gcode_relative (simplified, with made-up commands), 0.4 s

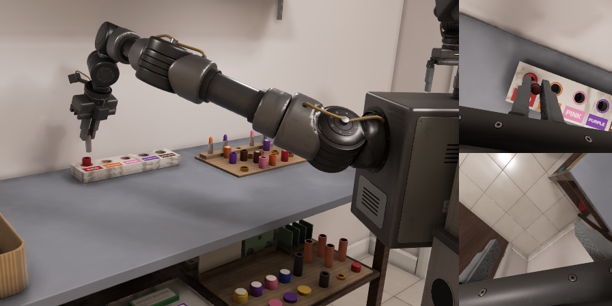R 572 -311 263, 0 0 -100, 0 100 0, 110. L 535 773 119, 32 25 -92, 61 -79 0, 15. Base. Camera -761 623 460, 94 -18 -29, -17 -98 5

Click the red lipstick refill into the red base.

T2 G91 G1 X-0.7 Y2.7 Z-5.5 A0.0 B0.0 C0.0 S0.0
